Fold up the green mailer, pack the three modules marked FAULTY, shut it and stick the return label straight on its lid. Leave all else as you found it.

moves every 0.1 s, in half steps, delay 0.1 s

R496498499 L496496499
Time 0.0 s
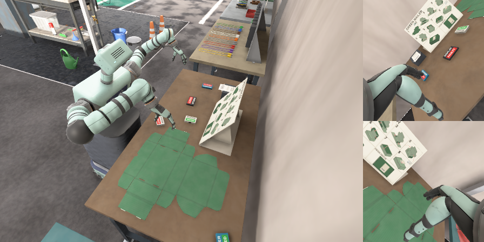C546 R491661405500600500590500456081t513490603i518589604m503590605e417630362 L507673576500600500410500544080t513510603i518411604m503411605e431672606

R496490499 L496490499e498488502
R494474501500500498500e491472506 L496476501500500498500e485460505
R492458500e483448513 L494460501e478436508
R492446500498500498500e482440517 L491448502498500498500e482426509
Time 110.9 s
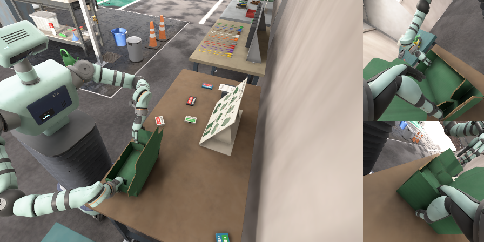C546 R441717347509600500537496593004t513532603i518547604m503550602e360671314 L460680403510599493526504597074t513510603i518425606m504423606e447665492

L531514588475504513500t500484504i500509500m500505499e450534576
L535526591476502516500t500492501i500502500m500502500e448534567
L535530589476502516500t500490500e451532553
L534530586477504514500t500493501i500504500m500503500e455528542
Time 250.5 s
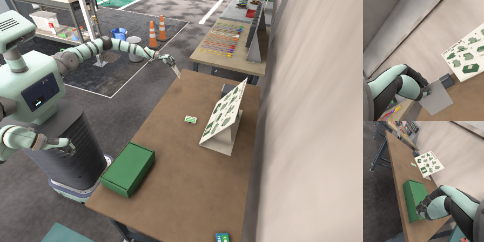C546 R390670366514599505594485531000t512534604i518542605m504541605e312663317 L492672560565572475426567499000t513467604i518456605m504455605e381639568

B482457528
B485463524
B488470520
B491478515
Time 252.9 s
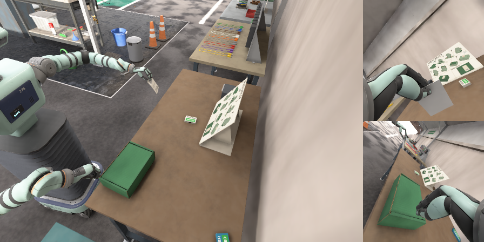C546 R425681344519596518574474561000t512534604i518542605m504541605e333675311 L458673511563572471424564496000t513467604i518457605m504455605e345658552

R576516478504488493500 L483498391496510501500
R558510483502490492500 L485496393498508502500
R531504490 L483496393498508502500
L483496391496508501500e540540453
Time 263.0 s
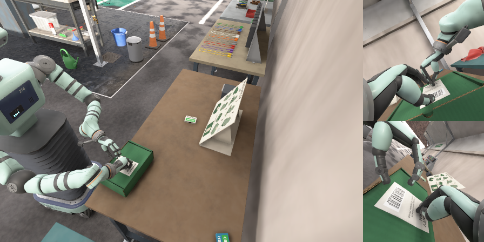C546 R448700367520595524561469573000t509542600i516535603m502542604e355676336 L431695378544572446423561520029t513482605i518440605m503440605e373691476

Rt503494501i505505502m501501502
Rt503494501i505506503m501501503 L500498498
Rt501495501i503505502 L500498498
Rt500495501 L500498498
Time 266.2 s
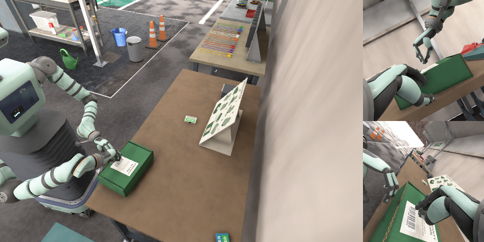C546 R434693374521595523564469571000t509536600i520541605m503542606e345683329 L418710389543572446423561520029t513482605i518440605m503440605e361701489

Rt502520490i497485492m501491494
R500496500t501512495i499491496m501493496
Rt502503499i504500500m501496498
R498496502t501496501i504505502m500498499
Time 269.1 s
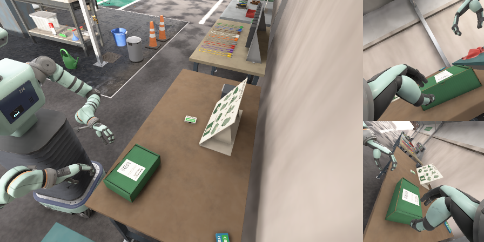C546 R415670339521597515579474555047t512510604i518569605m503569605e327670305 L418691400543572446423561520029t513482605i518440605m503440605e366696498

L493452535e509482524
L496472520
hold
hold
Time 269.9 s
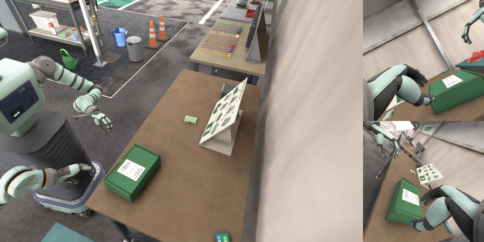C546 R415670339521597515579474555047t512510604i518569605m503569605e327670305 L417681408543572446423561520029t513482605i518440605m503440605e368692504

hold
hold
hold
hold
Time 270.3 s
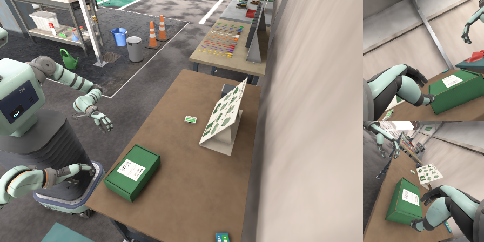C546 R415670339521597515579474555047t512510604i518569605m503569605e327670305 L417681407543572446423561520029t513482605i518440605m503440605e368692504

hold
hold
hold
hold
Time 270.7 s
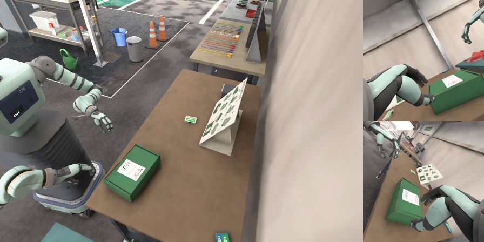C546 R415670339521597515579474555047t512510604i518569605m503569605e327670305 L417681407543572446423561520029t513482605i518440605m503440605e368692504

done
